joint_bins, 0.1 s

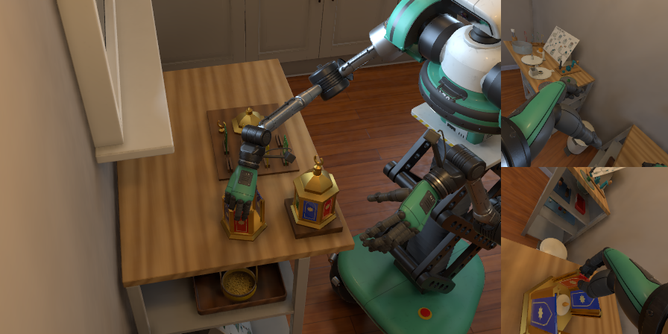R joints 45 26 -37 71 55 -52 -36, 636 -150 101, 20 -5 -98, 64 76 9, 1, tips 14 37 124, 25 53 126, 6 54 125, -10 42 56, -22 42 51. L joints 24 12 4 132 12 -88 70, 534 217 391, 59 -56 -58, -70 -71 -3, 96, tips 15 12 123, 21 -106 124, 4 -106 125, -13 -107 122, -28 -104 102. Torso joints 277. Base. Camera 1137 772 1298, -36 -62 -70, -86 50 -1

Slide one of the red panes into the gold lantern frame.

128 128 128 128 128 128 128 14 128 127 128 128 129 128 128 129 128 128 128 128 128 128 128 128 128 128 128 128 128 128 255 128 128 128 128 128 128 128 128 128 128 128 128 128 128 128 128 128 128 128
